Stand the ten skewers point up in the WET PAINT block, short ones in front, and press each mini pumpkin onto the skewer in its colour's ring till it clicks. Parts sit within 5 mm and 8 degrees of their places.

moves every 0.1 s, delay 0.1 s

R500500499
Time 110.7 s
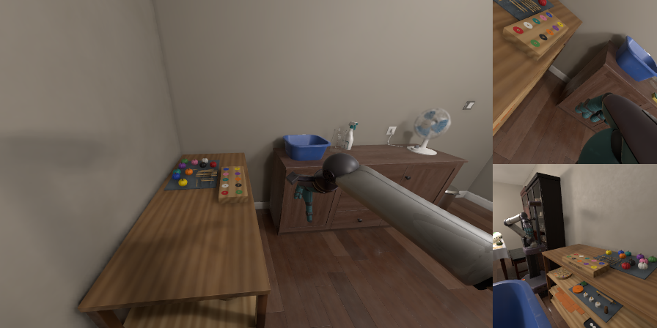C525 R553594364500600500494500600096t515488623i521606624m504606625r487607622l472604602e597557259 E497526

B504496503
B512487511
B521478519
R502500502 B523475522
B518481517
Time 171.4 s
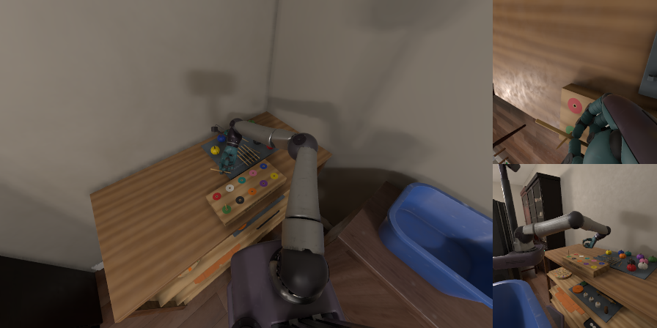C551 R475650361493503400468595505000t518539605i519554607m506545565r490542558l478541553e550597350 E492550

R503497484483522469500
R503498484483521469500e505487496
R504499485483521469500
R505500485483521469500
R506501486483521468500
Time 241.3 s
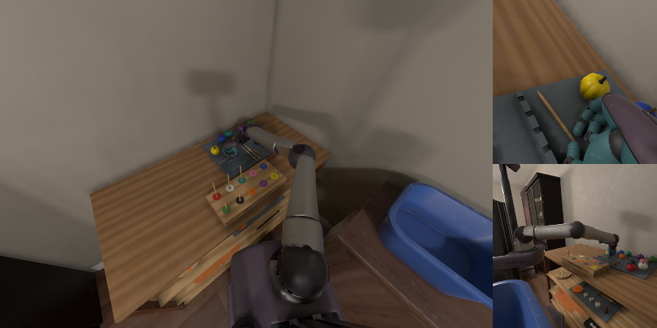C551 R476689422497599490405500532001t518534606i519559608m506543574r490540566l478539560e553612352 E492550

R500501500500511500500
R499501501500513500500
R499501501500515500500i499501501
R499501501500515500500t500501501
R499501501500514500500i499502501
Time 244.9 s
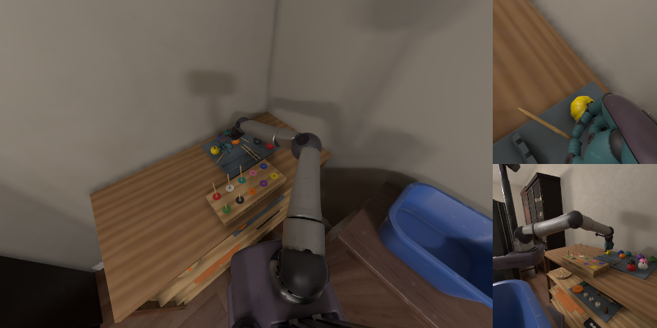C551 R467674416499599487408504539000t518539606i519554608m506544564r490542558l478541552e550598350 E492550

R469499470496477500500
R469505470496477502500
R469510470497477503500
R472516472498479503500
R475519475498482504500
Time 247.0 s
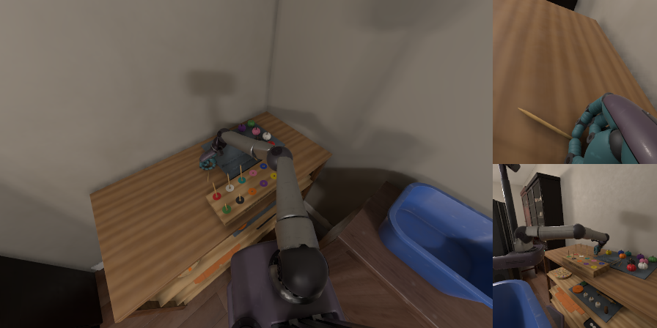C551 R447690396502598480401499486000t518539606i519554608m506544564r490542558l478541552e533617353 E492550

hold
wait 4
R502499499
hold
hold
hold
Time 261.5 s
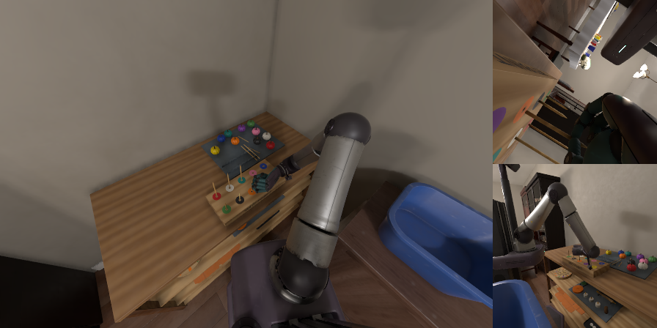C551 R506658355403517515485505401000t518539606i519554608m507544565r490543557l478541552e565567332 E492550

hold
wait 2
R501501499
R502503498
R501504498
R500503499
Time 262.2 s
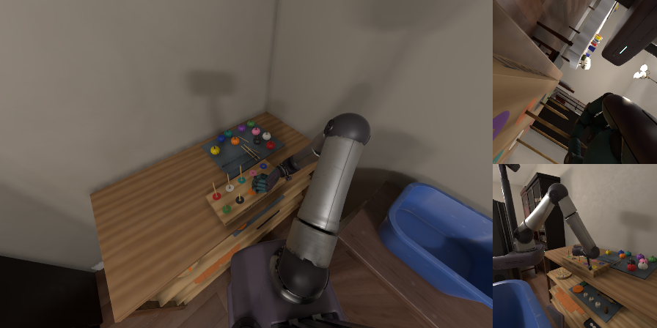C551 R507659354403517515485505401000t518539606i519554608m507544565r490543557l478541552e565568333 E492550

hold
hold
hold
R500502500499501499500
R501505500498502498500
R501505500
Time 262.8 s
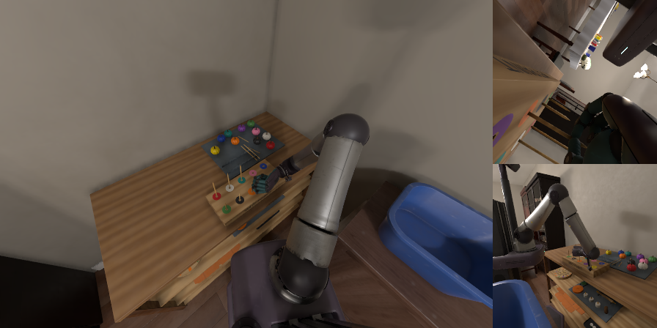C551 R507661355403518516485505401000t518539606i519554608m507544565r490543557l478541552e565569333 E492550

hold
hold
hold
R500504499500500497500
R500509500499500494500
R500512500499500493500
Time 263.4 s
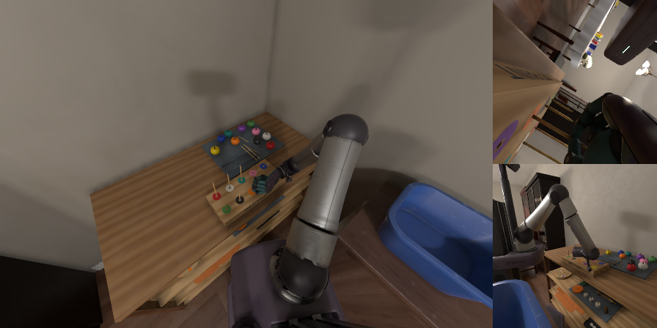C551 R507663355404522517484504401000t518539606i519554608m507544565r490543557l478541552e564569334 E492550

R500513500499500493500
R500512499499500493500
R500510499499500494500
R500506499t499501500i500497498r500499501
Rm500500502r500499502l501499501
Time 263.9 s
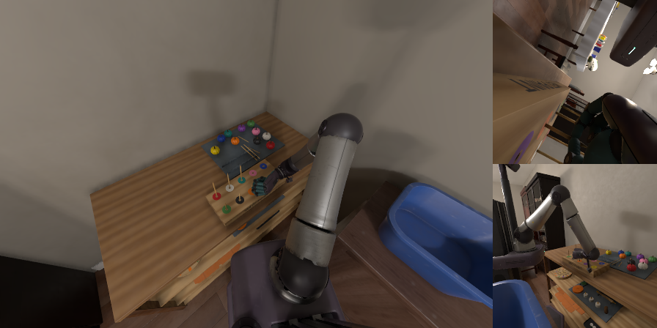C551 R507668355406530516484504401000t518539607i519554608m507544565r490543557l478541552e562569335 E492550

R500501499500500499500t500501499l501499502
Rm500500503r500499502
hold
hold
Rt500501499i500499499
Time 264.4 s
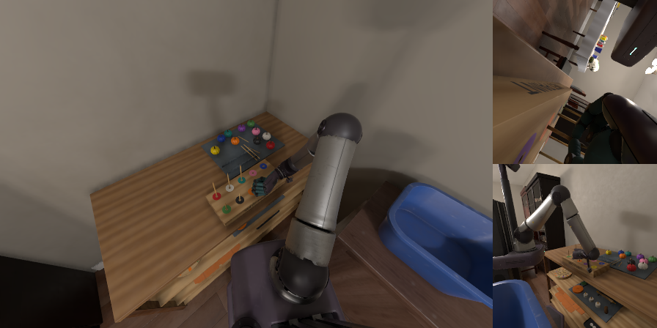C551 R507668355406531516484504401000t518538607i519553608m507544568r490541560l479540554e562569335 E492550

Rt500501500i500500501m500500499r500500499
Rt500498500i500502500
Rt500495501i499504500
Rt500492501i499509499m500500502r500500502l500500501
R500499499t500494500i499507500m500499503r500500503l500500502
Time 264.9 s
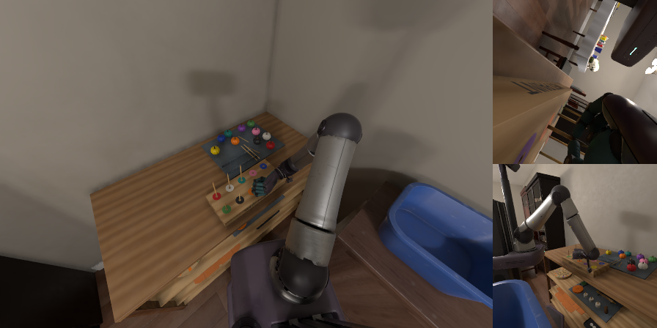C551 R507668355406531516484504401002t518534607i518558608m507544567r490541560l479540554e562569335 E492550

Rt500497499m500499504r500500504
Rm499500505l500500502
hold
Rr500500502l500500502
Rm500500502
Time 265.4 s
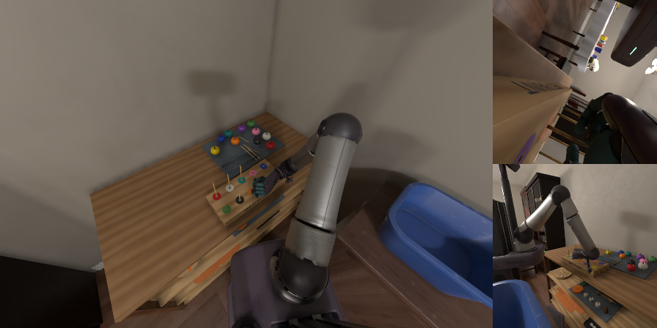C551 R507668355406531516484504401007t518531606i518563608m506543574r490541565l478540558e562569335 E492550

hold
Rr500499501l500499501
hold
R501498499l501499501
R505493498501498499500
R510485496503496498500
R515477493506492497500
R518470490510487495500t500503500i500499500
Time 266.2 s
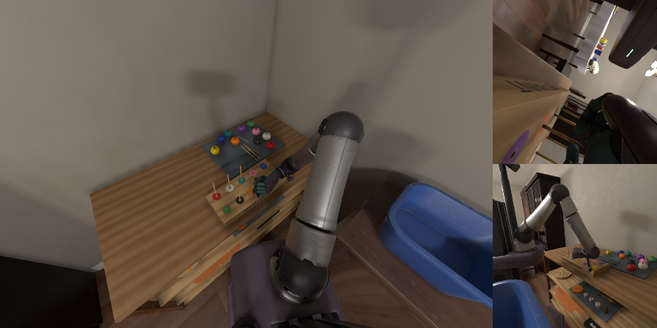C551 R509664354406532514488507401007t518531606i518563608m506543574r490540566l479539559e561565332 E492550

R519462490514481493500t500503499i500497499m500500499
R518455493517477491500t500503500i501497500m500501500
R516451499519475491500t500501499i500498499m500500499
R514452505520473490500t500501500i500499500m500500501
R511455512520473490500i500498499m500500499
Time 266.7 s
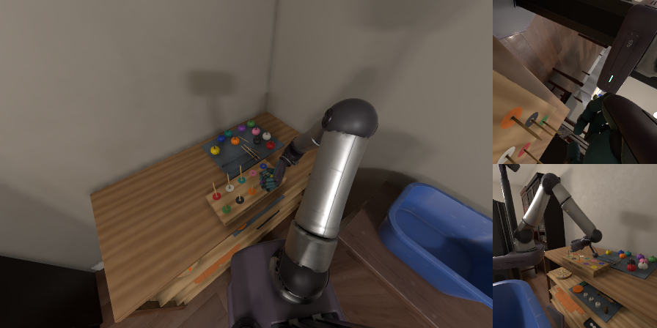C551 R516648352409541495518528406002t518535606i518560607m506543574r490540566l479539559e554550321 E492550

R508460518520473490500t500500501i500499501m500500501e483480479
R506465525520473490500t500501500i500498500m500501500
R505470530520473490500t500499500i500501500m500500501
R503476536520473490500t499500500i500501500
R501482541520474490500t500500501i500501500
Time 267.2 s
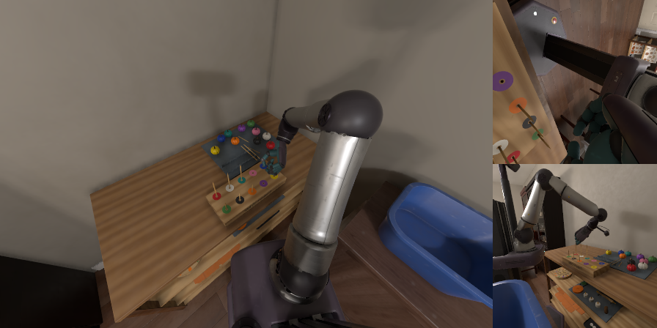C551 R520635361422557476555546431002t518535606i518560607m506543574r490540566l479539559e547545315 E492550

R499489546520474490500
R497494551520474490500i500499500
R495500555520473490500
R493505559521473490500
R491511563521474490500
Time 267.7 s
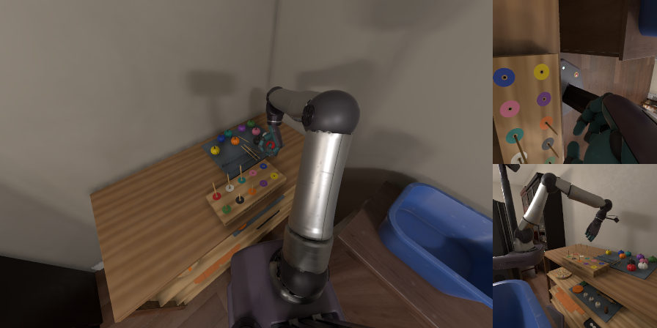C551 R519634381441574469580551470001t518535607i518559608m506543574r490540566l479539559e541548321 E492550

R490516566521474490500
R488521568521474491500e481528530
R486526568520474491500t500500499e480531530
R484530568520475491500e479534530
R483533566519476491500
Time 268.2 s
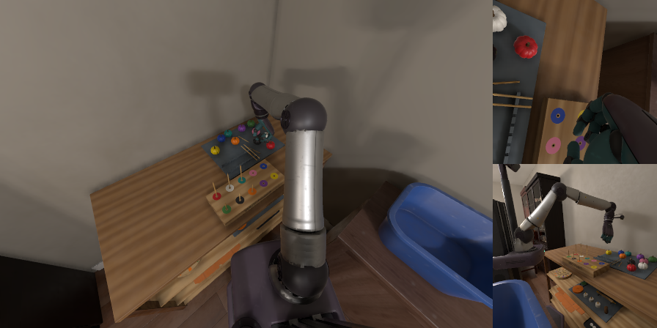C551 R515642408462589473589542514001t518535606i518559608m506543574r490540566l479539559e533559333 E492550

R482536565519477491500
R481539563519478492500
R480542561518478492500
R479544560518478492500
R479547558518478492500
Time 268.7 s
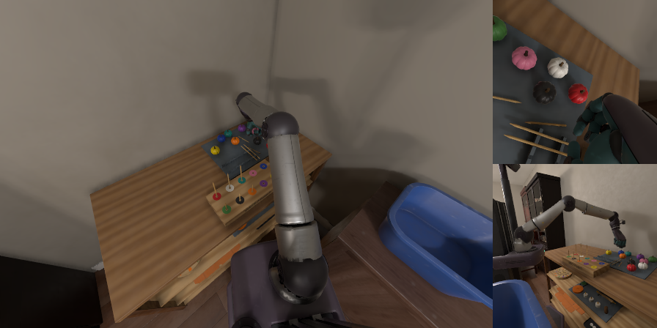C551 R508658434479597486583525549001t518535606i518559608m506543574r490540566l479539559e523576343 E492550

R479548556518479492500
R479548551517479493500
R481546546516481493500
R485541534512485495500
R489534522509490497500
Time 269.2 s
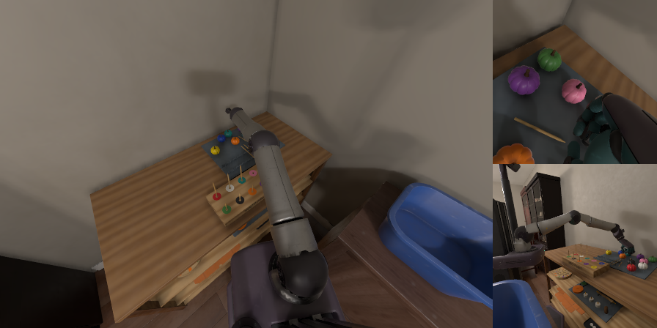C551 R501676454491600503568504573001t518535606i518559608m506543574r490540566l479539559e515598349 E492550

R494523511
hold
hold
hold
hold
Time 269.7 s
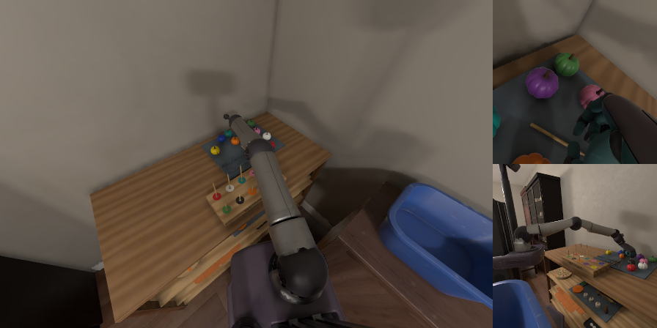C551 R499681458492599507564500577001t518535606i518559608m506543574r490540566l479539559e514604350 E492550

hold
R501500499
R501501499
R501506500
R500512500500500499500
R500516500
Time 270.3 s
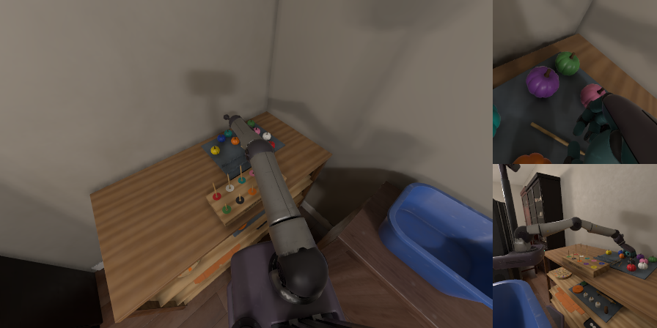C551 R499683458492599507564500577001t518535606i518559608m506543574r490540566l479539559e513606350 E492550

R500516500
R500514500
R500511500
R500507500
R500503499
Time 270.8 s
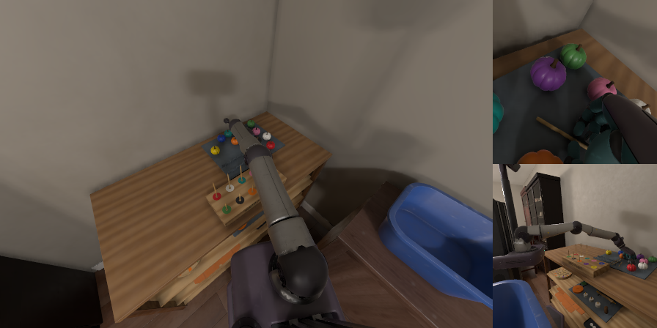C551 R498689458493599507564499577001t518535606i518559607m506543574r490540566l479539559e512612350 E492550

hold
Rt500500501
Rt500504501i500496501
hold
Ri500495500
Rt500502500i501495500
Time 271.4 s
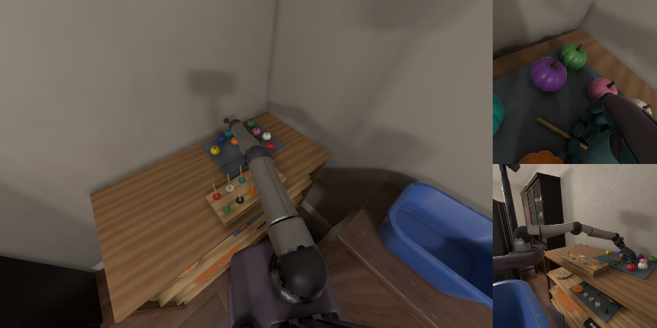C551 R498689459493599507564499577000t518538607i518556608m506543574r490540566l479539559e512613350 E492550

Rt500503500i501495500
Ri500499500
Rt500500498i500498498
Rt500502497i500496497m500500497r500500497l500500498
R501501498
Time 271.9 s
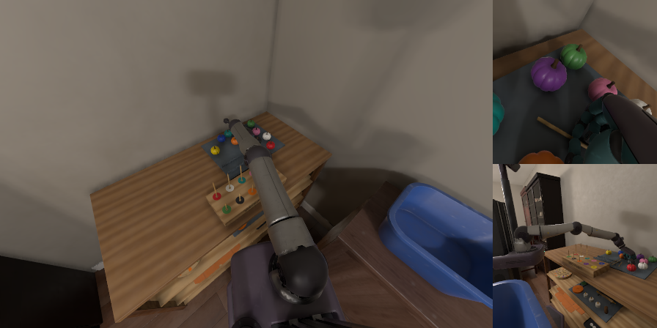C551 R498689459493599507564499577000t517539606i519554607m506543574r491540565l479539559e512613350 E492550

R500497498m500500497l500500497
R500493498m500500497r500500497
R500487498m500500497l501501498
R501482498t501503499m500500497r500500497l501501498
R502480498
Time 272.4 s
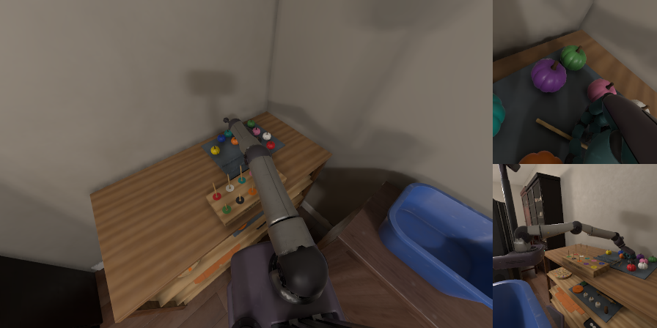C551 R498686458493599507564499577000t517539605i519554608m506543569r491540561l479540555e512610350 E492550

R502483499m500500497r499501498l500500498
R501489499
R501494499
Rm500501498r500501499l500501499
hold
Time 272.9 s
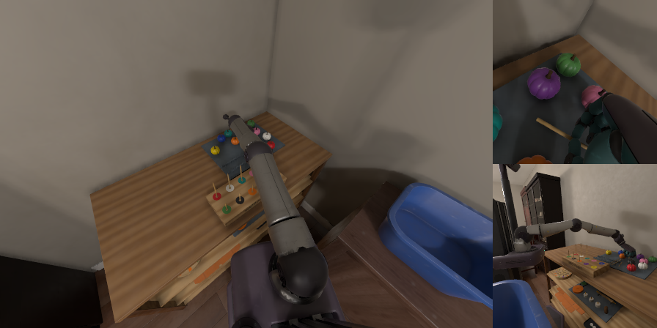C551 R498682459493599507564499577000t518539606i519553608m507544565r490541559l479540553e513607350 E492550

hold
Rr500501499
hold
R501499498
hold
R502499498
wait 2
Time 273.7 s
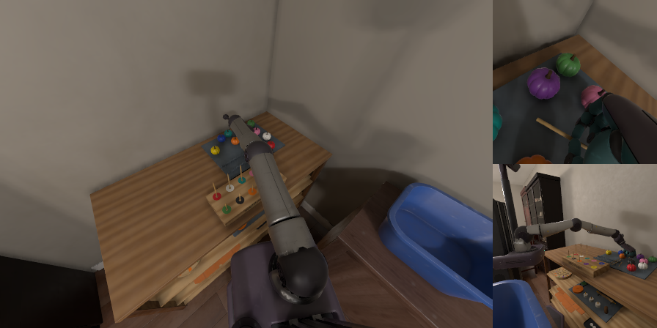C551 R498682458493599507564499577000t518539606i519553608m507544564r490542557l479541552e513607350 E492550

hold
R502494495498503502500
R504490490495506503500
R508486481490511505500
R512484473485516506500
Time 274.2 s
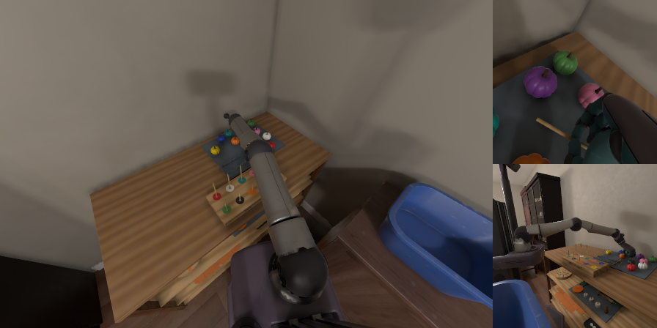C551 R499680456490599503568504573000t518539606i519553608m507544564r490542557l479541552e514605350 E492550

R516481463481520508500
R518481455479523509500
R519480449477525510500e522478499
R519480445476526510500
R520481443476526510500
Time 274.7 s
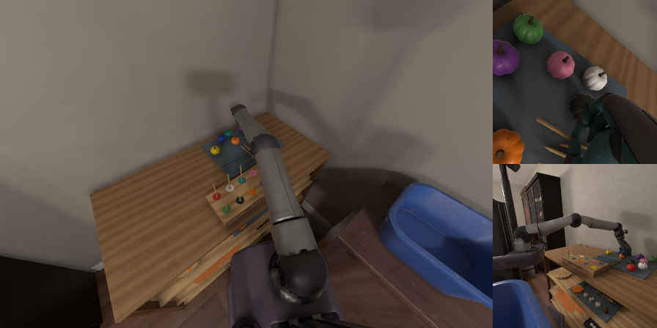C551 R505673439476595481584530544000t518539606i519553608m507544564r490542557l479541552e520597350 E492550

R520483441476526510500
R519484440476526510500
R519485439475526510500
R518486439475526510500
R517487440475526510500
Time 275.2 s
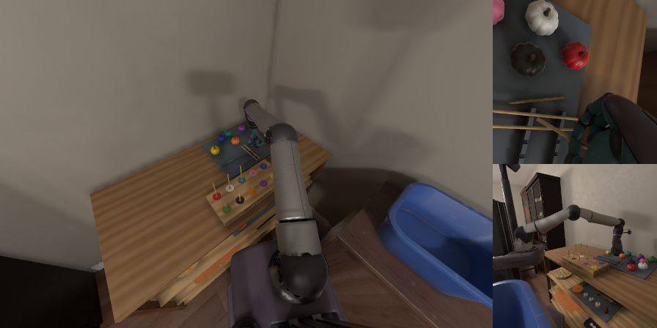C551 R511666415454582465587549500000t518539606i519554608m507544564r490542557l479541552e532585347 E492550

R516488441476526511500e540482493
R515489443476526511500
R514490445476526511500
R513490446476526510500
R512491449476526510500
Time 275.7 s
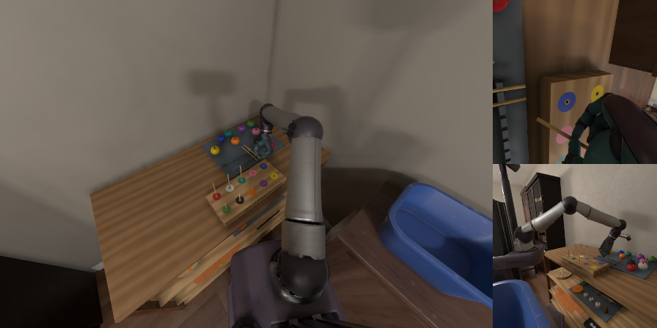C551 R516662393431562463572553455000t518539606i519554608m507544564r490542557l479541552e547577343 E492550

R512492451476526510500
R511493455476526511500
R511493458476526511500
R510494463476526510500e536500488
R509495467477525510500e534502488
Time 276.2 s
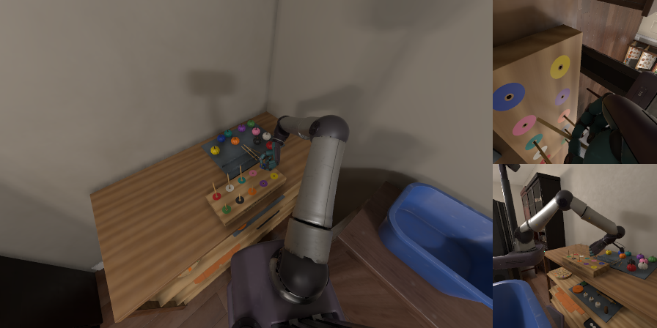C551 R519658376412541475542540419000t518539606i519554608m507544564r490542557l479541552e561573338 E492550

R507497473479523509500e531505490
R505498478481520509500
R504499483483519508500
R503499486483518508500
R503500489484518507500
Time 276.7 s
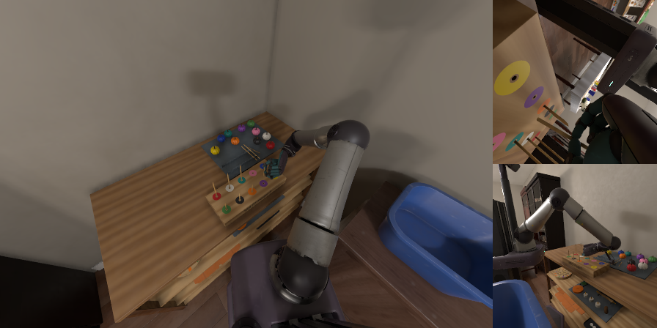C551 R521657369404526493512519403000t518539606i519554608m507544564r490542557l479541552e571575334 E492550

R502502491485517507500
R502507493488514505500
R502511495492510504500
R501510497495505502500
R501506498498502501500
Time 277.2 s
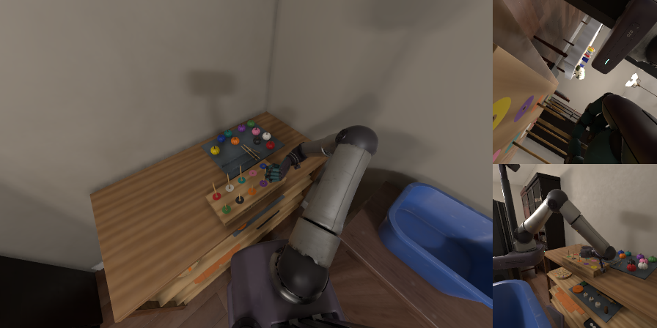C551 R522659367402519507493504400000t518539606i519554608m507544564r490542557l479541552e577578333 E492550

hold
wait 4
R499499500
hold
hold
R498504499501500499500
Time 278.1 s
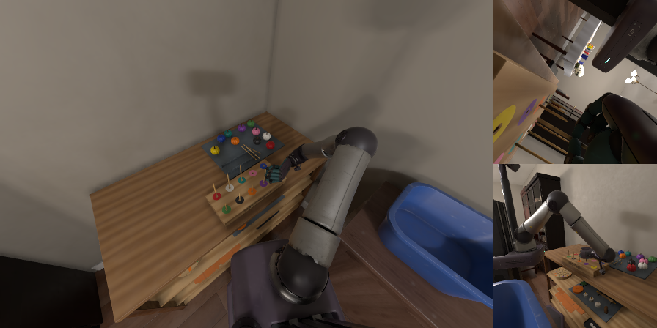C551 R522659367402519508493503400000t518539606i519554608m507544564r490542557l479541552e577579334 E492550

R498508498
R498510497501500498500
R498509498
R499506498
hold
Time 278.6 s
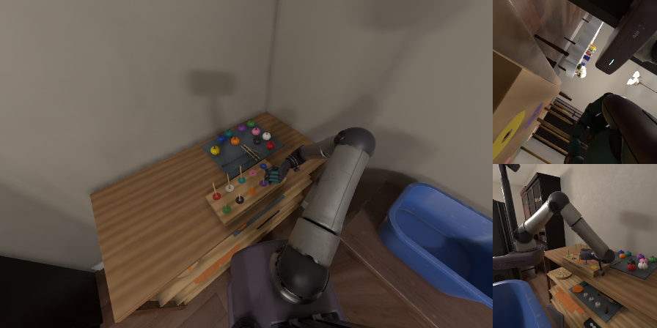C551 R521663367402520508493504400000t518539606i519554608m507544564r490542557l479541552e576580334 E492550

hold
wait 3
R501499498
hold
hold
hold
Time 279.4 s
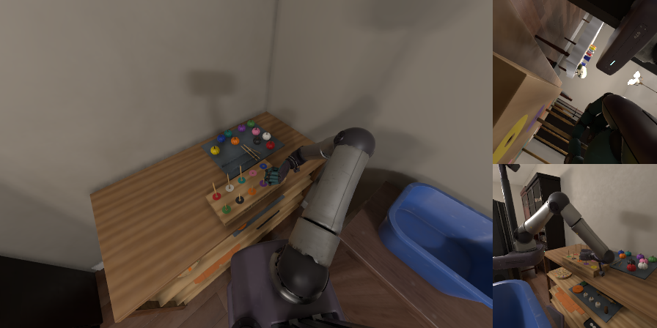C551 R521663366402521508493504400000t518539606i519554608m507544564r490542557l479541552e576580334 E492550

hold
R500502500
R500503500t500502500i501496498
R500504500
R500503499
hold
Rt500504498
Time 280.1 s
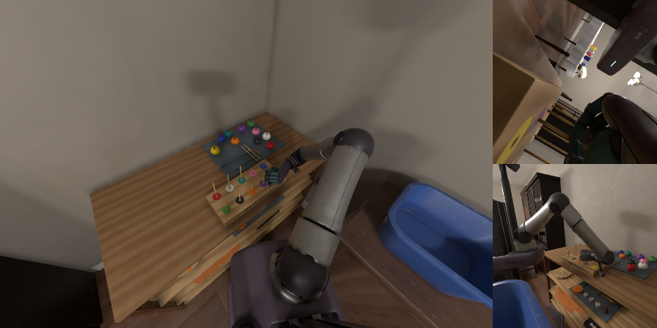C551 R521664366402521508493504400000t518538607i519553608m507544564r490542557l479541552e576581335 E492550

hold
hold
R500505499
R500511499501499500500
R500517499
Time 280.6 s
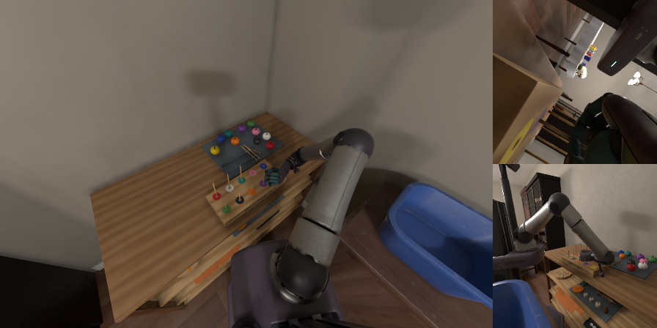C551 R521665366402521508493504400000t518538606i519553608m507544564r490542557l479541552e577582335 E492550

R500519499
R500516498500500498500
R500512499500500497500
R500506499500500496500
hold
